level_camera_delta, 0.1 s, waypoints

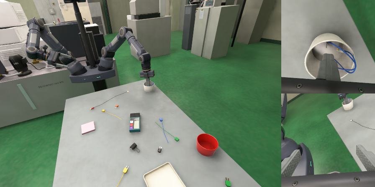R -596 315 1008, 86 45 25, 10 33 -94, 110. L 22 549 971, 7 99 -11, 95 -10 -31, 0. Base. Camera 601, -4 54 84, 100 8 0

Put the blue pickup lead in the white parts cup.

R499500501500500500500 L497509489503573501501
